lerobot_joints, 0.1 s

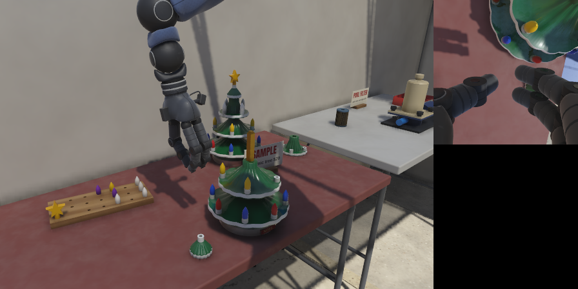R joints 97 59 -121 104 -73 4 -15, 627 -470 920, -19 -2 -98, -84 52 15, 18, tips 0 -21 177, 15 20 178, -15 19 178. Torso joints 838. Base. Camera 337 239 1268, 28 -89 -37, -95 -30 0
{"j1.pos": 96.8, "j2.pos": 58.7, "j3.pos": -121.3, "j4.pos": 104.2, "j5.pos": -73.1, "j6.pos": 3.8, "j7.pos": -14.9, "grip.pos": 12, "thumb_x.pos": 0.0, "thumb_y.pos": -20.9, "thumb_z.pos": 176.5, "index_x.pos": 15.2, "index_y.pos": 20.3, "index_z.pos": 178.3, "middle_x.pos": -15.2, "middle_y.pos": 19.3, "middle_z.pos": 177.7, "t1.pos": 837.7, "forward.pos": 0.0, "left.pos": 0.0, "turn_left.pos": 0.0}

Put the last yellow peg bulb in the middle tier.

{"j1.pos": 95.1, "j2.pos": 54.9, "j3.pos": -121.0, "j4.pos": 96.2, "j5.pos": -71.8, "j6.pos": 5.8, "j7.pos": -18.4, "grip.pos": 12, "thumb_x.pos": 0.0, "thumb_y.pos": -21.2, "thumb_z.pos": 176.7, "index_x.pos": 15.2, "index_y.pos": 20.5, "index_z.pos": 178.2, "middle_x.pos": -15.2, "middle_y.pos": 19.6, "middle_z.pos": 177.8, "t1.pos": 837.2, "forward.pos": 0.0, "left.pos": 0.0, "turn_left.pos": 0.0}
